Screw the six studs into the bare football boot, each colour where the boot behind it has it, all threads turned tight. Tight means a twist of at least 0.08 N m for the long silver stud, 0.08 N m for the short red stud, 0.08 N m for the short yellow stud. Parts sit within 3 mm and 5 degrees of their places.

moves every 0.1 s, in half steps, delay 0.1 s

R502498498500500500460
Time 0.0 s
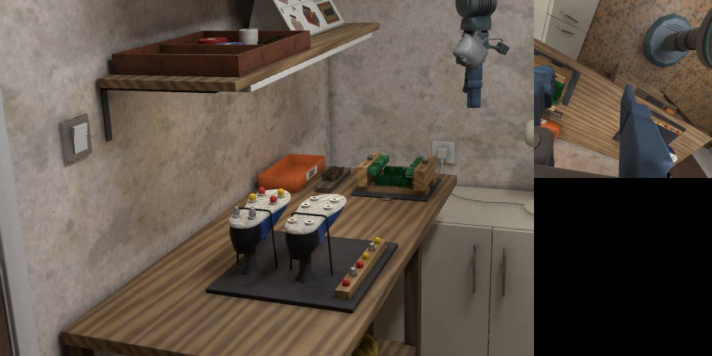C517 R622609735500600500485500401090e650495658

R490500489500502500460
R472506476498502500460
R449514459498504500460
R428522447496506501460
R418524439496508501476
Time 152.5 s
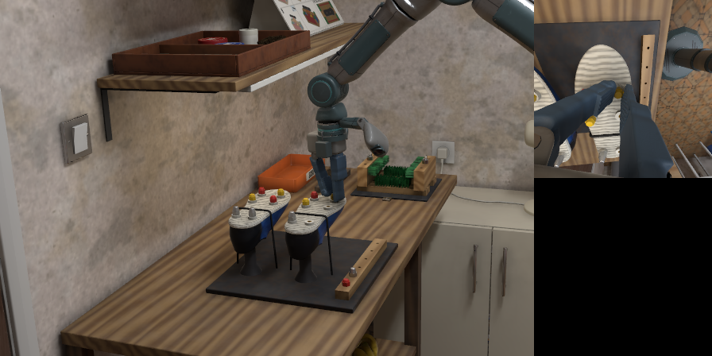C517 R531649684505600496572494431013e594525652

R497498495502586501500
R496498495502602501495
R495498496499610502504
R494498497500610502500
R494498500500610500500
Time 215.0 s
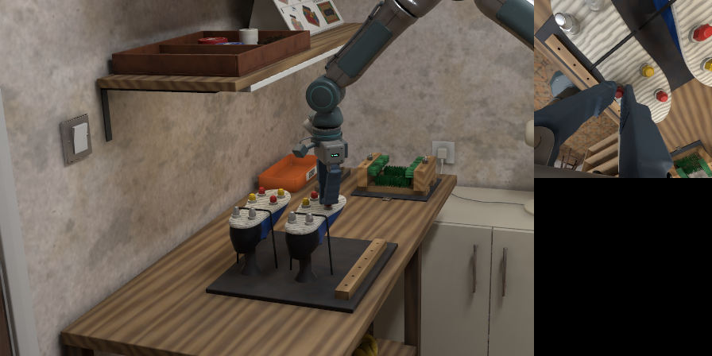C517 R525648675499600506486494599012e593522644

R502502498500524500500
hold
hold
R500498498502500500511
R500496500502498500500
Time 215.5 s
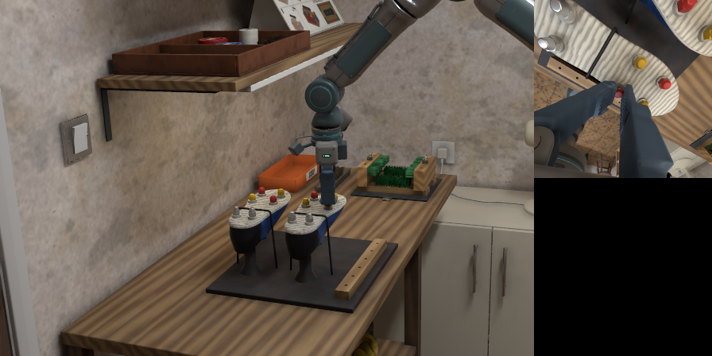C517 R525648675500600506507494600012e592522644

R498492502500484500500
R498490502500464500500
R496486500500430500500
R494484496500398500500
R493488493500384500500
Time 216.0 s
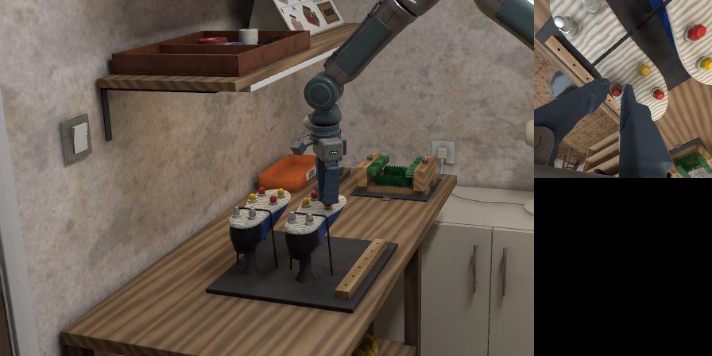C517 R524646676498600506467494594023e593521644

R493494491500382500500
R495498489499384502500
R498498489498384501500
R500498488498382501500
R502498487498382501500
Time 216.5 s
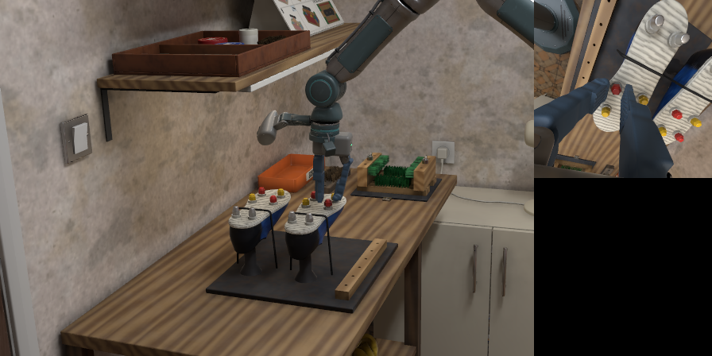C517 R522645673494600501401494512023e594520644

R505498488498382500500
R506496487498384500500
R508496490498384499500
R511498491498382499500
R513498494499382501500
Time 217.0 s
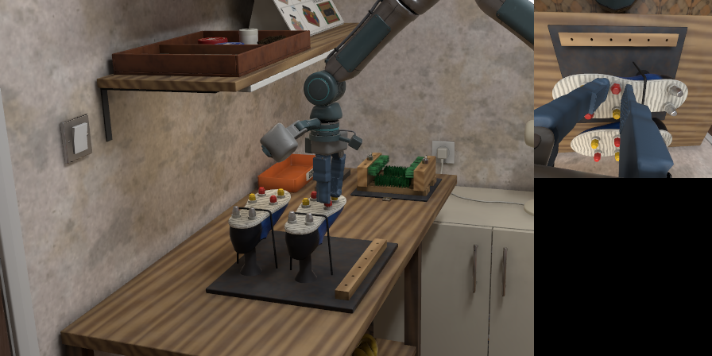C517 R523645671497600495446494416023e594521645

R513496495498382501500
R512496499499384498500
R512498501500384498500
R512498504500382500500
R510496506500382500500
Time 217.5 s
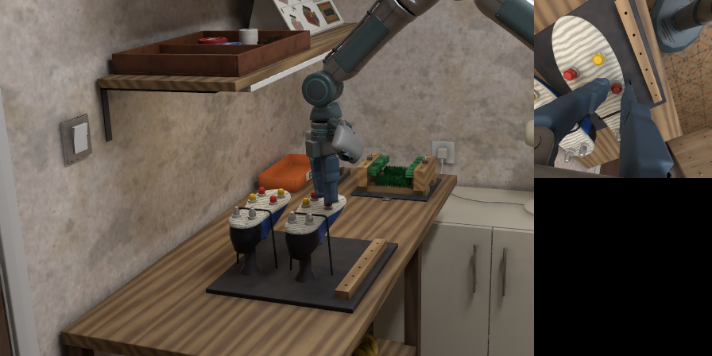C517 R526645671503600495552494414023e593522645

R510496507498384499500
R507498507500384497500
R503504510502382499500
R500508508500388500500
R498512504500414500500
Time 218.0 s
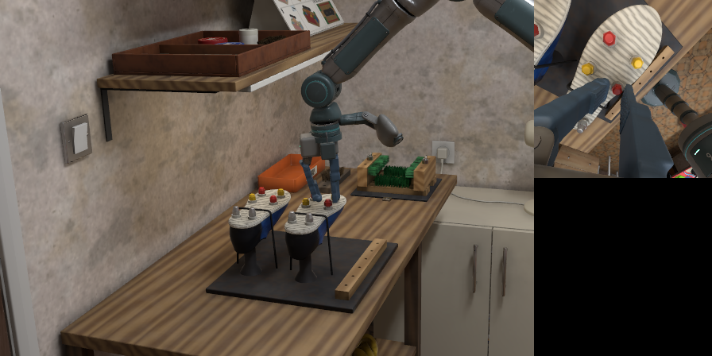C517 R528646673506600500599494509023e592522645

R498512502500444500500
R498508499502472501500
R501500498502492501500
hold
hold
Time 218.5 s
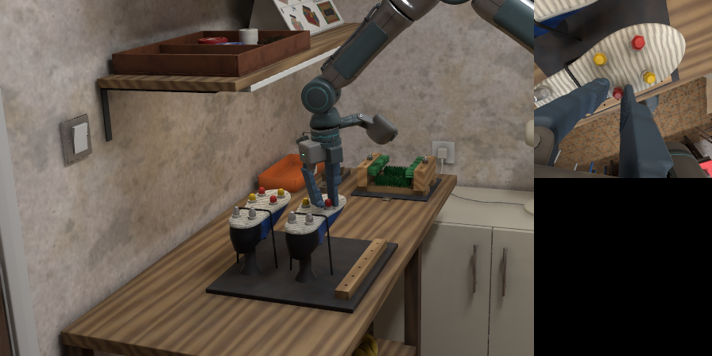C517 R527648674506600503589494544023e591523645

R502496496500506500487
R500496496500516500500
R500498494500538500500
R501498492502564501500
R500498492501590502500
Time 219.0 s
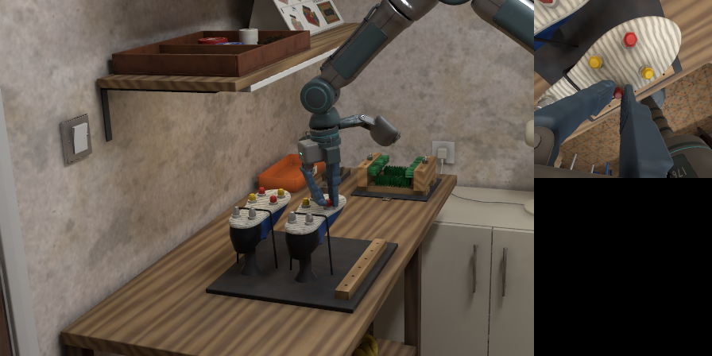C517 R527648674506600502597493524014e591524645

R499498490500608502500
R499498490500616502495
R497498490500618500500
R495498491500618500500
R493498493500618503500
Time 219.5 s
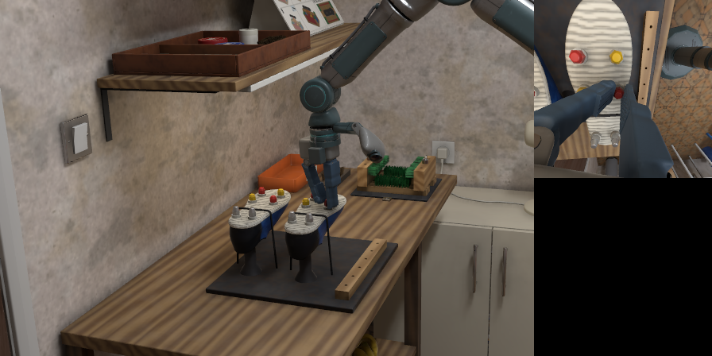C517 R527648672505600496570494429014e591524646

R493498493500618503500
R493498495501616503500
R492498497502616502500
R492498498502618500500
R494498502501618502500
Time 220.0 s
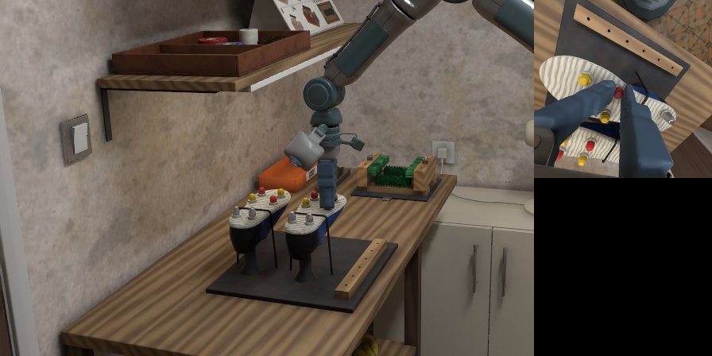C517 R524649671498600494467494406014e592523646

R495498503501616502500
R496498504501616501500
R496498505502616501500
R500498504502616501500
R501498504502618500500
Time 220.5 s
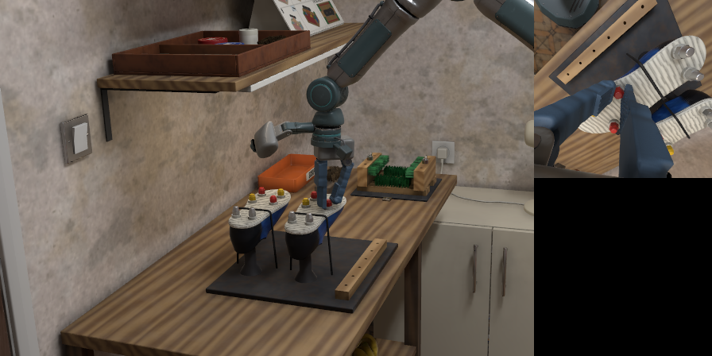C517 R523649673494600498403494478014e593522646

R502498506502618500500
R504498505502616499500
R506496503502616499500
R507496502502618499500
R507496500501618498500
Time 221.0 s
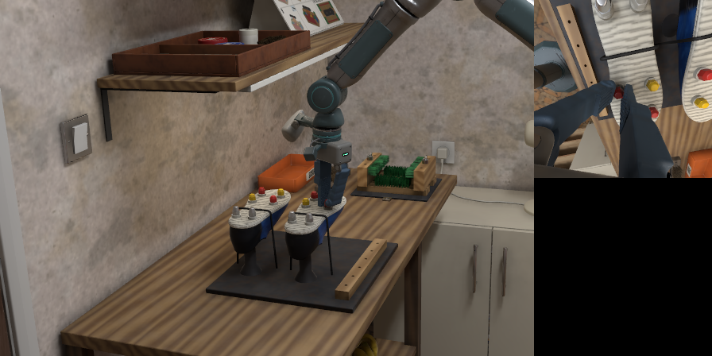C517 R524649675496600505446494584014e593522645

R509496500503608499500
R504496499502568498500
R502496498
hold
R500496498500500500500
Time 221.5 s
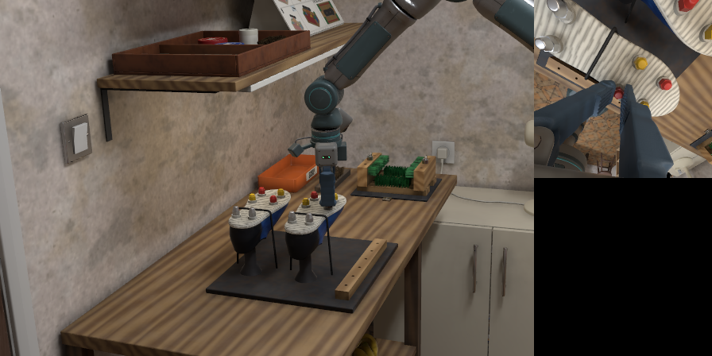C517 R525649675500600506507494600014e592522644

R500496498500500500510
hold
R500496500500496500500
R500490500500482500500
R500486502500462500500
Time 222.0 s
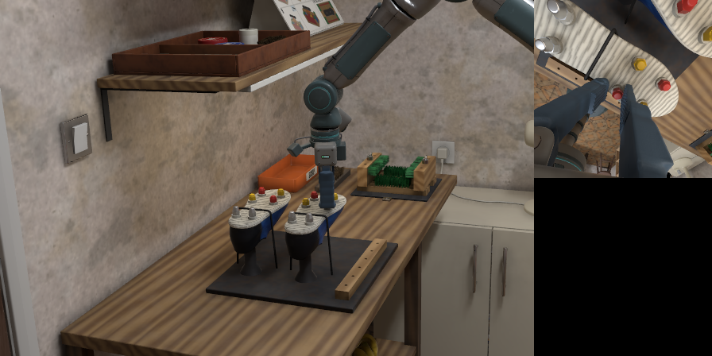C517 R525648675500600506507494600024e592523644

R498484500500430500500
R494484496500398500500
R491488494500384500500
R492494492498382499500
R495498489497384500500
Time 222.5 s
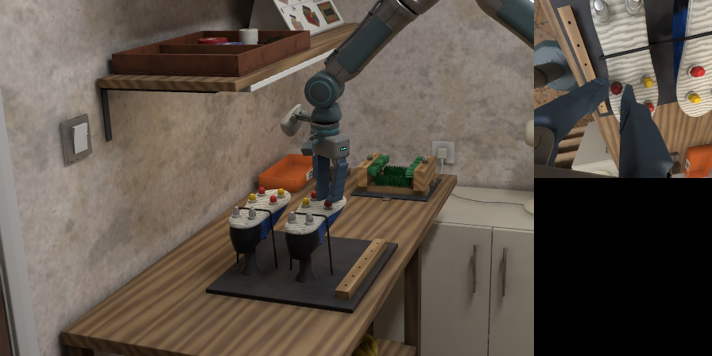C517 R523645675496600505430494571024e593521644

R498498489498384501500
R501496488499382503500
R503496487498382501500
R505498488498382500500
R506498487498382500500
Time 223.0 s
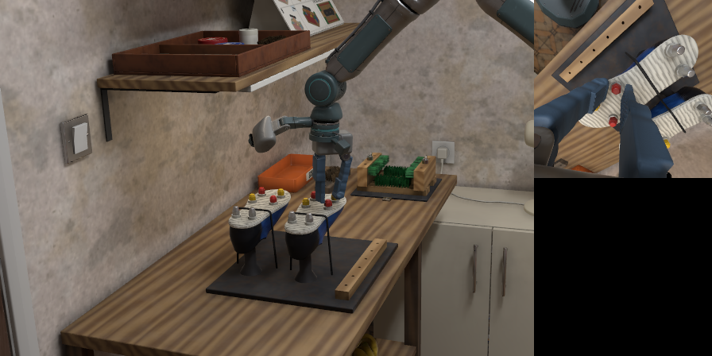C517 R522645672495600499405494468024e594521645

R509496489498384499500
R511496491497384500500
R513498494499382501500
R514498497500382500500
R512498499499384498500
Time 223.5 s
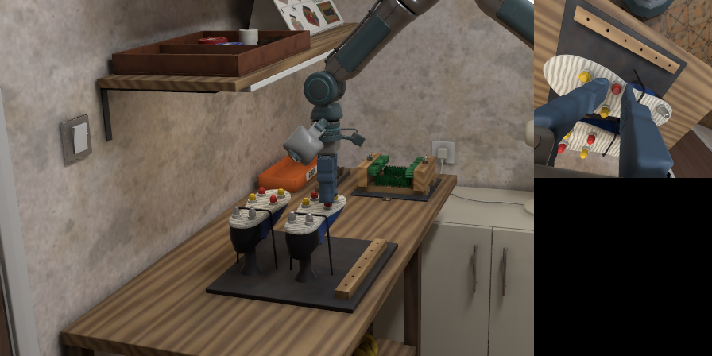C517 R525645670499600494488494401024e594521645

R512498501498384498500
R512496502498382500500
R511496504500382500500
R510496507501384498500
R505498509501384499500
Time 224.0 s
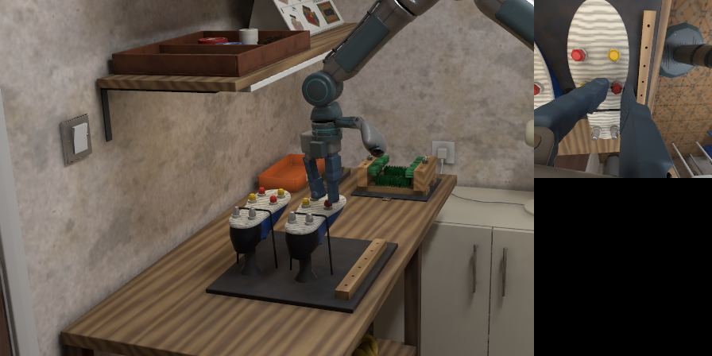C517 R527645671505600497584494445024e593522645

R503502510500382500500
R503508510500388500500
R498512506500414500500
R496512501500444500500
R496508499502472499500
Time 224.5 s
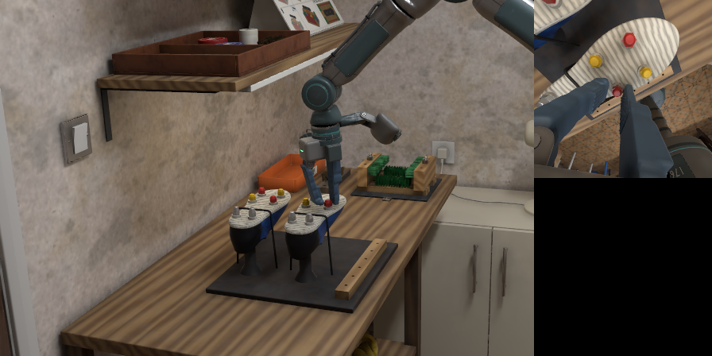C517 R527648674505600502593494537024e592523645

hold
hold
R502498496499508502486
R502498496499516502500
R502496494500538500500
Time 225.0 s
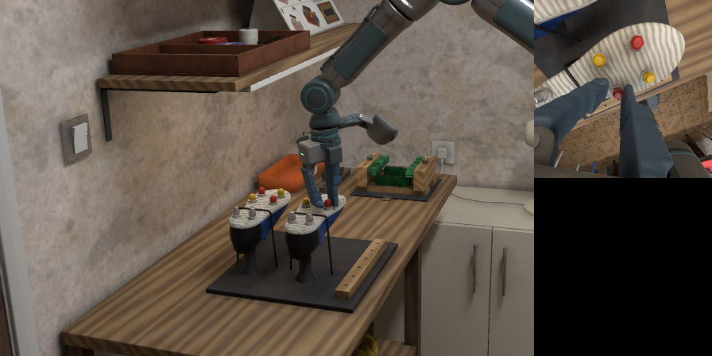C517 R527649674506600502591494541024e591524645

R501496492500564500500
R501496490502590501500
R501496488502608500500
R499496488500616500495
R497498488498618501500
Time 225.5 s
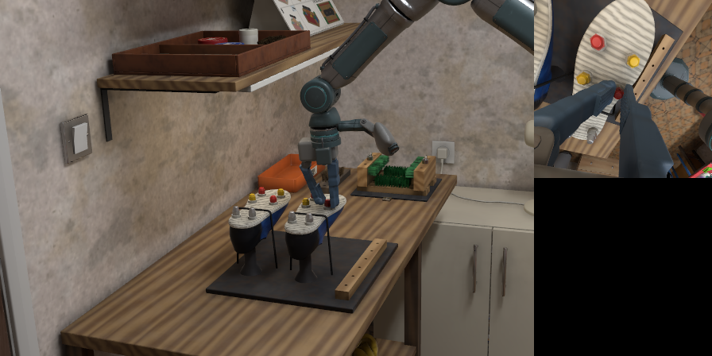C517 R527649673506600500597494477013e591524645

R495498491498618501500
R493498493500618500500
R493498493500618500500
R492498494499618502500
R490498496500618502500
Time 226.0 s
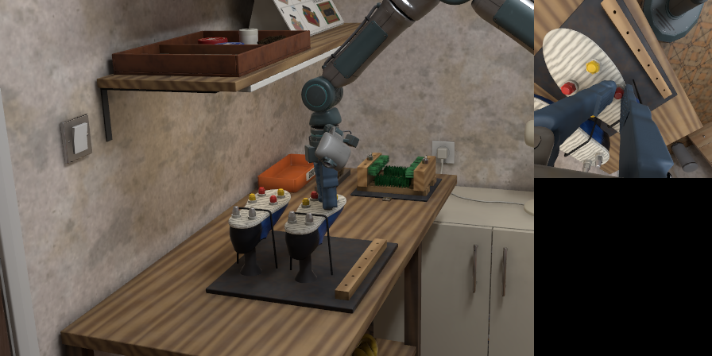C517 R526649671502600495511494401013e592524646

R492498498500618502500
R492498502501618502500
R493498504501616502500
R494498505503616503500
R496498505502618504500
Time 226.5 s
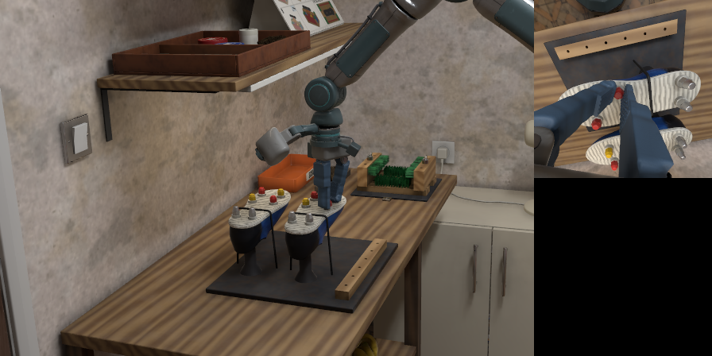C517 R524649672497600496422495438013e592523646

R498498505501618503500
R501498506502618502500
R502498506502618502500
R504498507502616501500
R507498505503616501500
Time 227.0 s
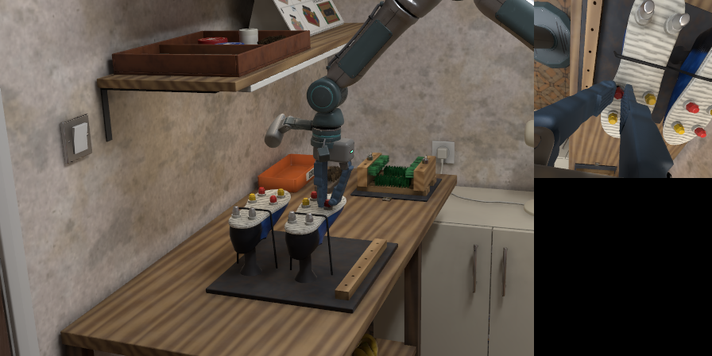C517 R523649674495600503415494553013e593522645

R508498503503618500500
R509498502503618500500
R509498500503608499500
R506498499502568498500
hold
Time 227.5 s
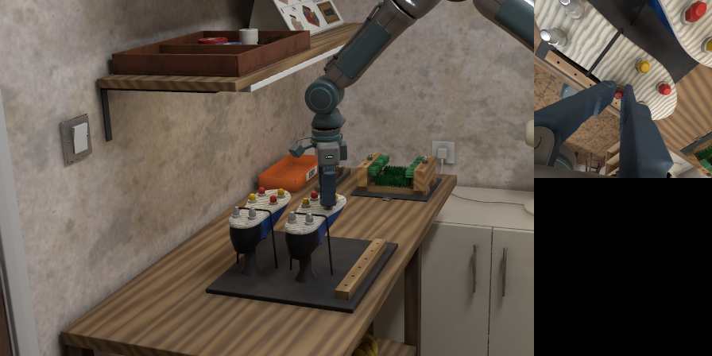C517 R525649675500600506503494600013e592522644

hold
R502498498500500500500
hold
hold
R502496500502500500510
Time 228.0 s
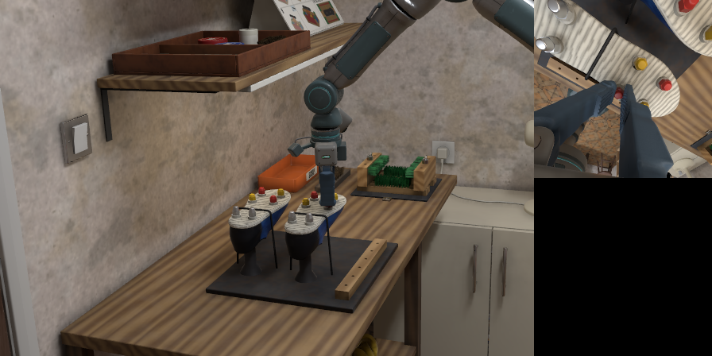C517 R525649675500600505507495600013e592523644

R502496500502498500500
R500492502502484500500
R498488502500464500500
R496482500500428500500
R494482496500398500500
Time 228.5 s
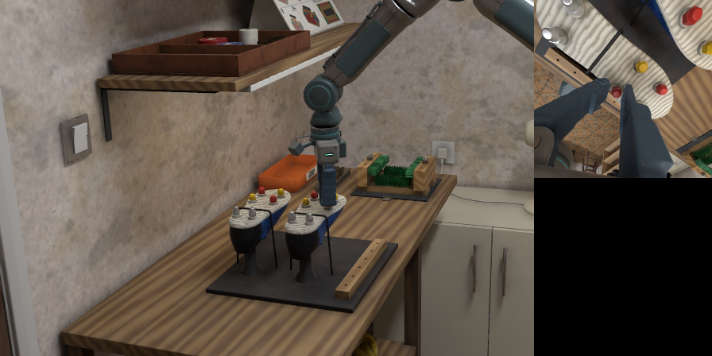C517 R524647676499600506486494599023e592522644

R493488493500386500500
R493494491499384502500
R495498489499382502500
R496498490499382501500
R500498488498382501500
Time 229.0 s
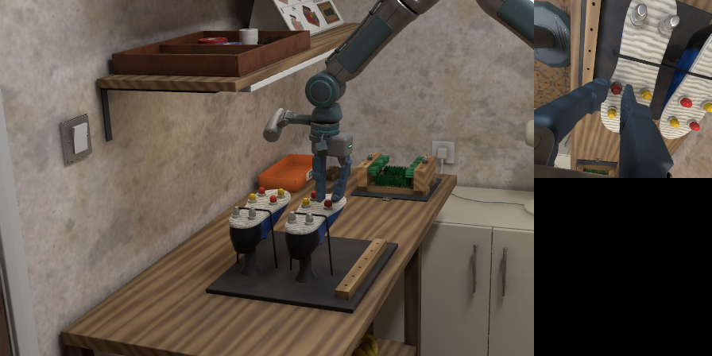C517 R523645674495600503406494534023e594520644

R503496487498382501500
R505496488498384500500
R506496489498384500500
R508498490498382499500
R511498491500382500500
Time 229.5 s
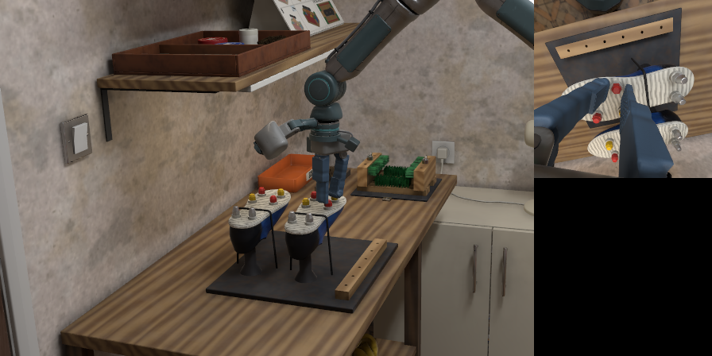C517 R523645672495600497421494439023e594521645

R512498492499382501500
R513496495497384499500
R514498498499384498500
R512498501500382500500
R512496502498382500500
